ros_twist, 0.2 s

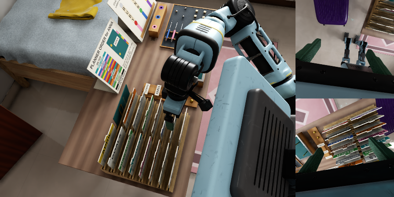R 411 -148 327, -1 5 -100, 14 99 4, 110. L 370 225 389, 0 0 -100, 0 -100 0, 110. Base. Camera 356 151 1036, 20 -40 -89, -95 -29 -9

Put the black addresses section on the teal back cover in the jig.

right_twist: {linear: {x: 0.020, y: -0.055, z: 0.007}, angular: {x: 0.29, y: 0.17, z: -0.97}}
right_gripper: {position: 0.110}
left_twist: {linear: {x: 0.000, y: 0.000, z: 0.000}, angular: {x: 0.00, y: 0.00, z: 0.00}}
left_gripper: {position: 0.110}
cmd_vel: {linear: {x: 0.000, y: 0.000}, angular: {z: 0.00}}
